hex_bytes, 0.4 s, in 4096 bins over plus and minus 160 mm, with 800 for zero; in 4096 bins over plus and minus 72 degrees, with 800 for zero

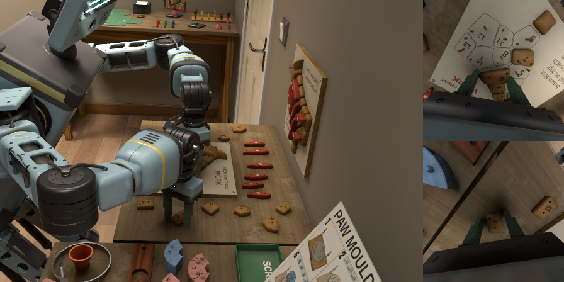R -46 676 857, -1 100 1, -84 -1 54, 47. L -20 648 1081, 0 100 0, -47 0 88, 62. Camera 695, 3 47 88, 100 -6 0

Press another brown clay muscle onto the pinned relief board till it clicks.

800800800800800800FFF7FD7FD90680080080086C
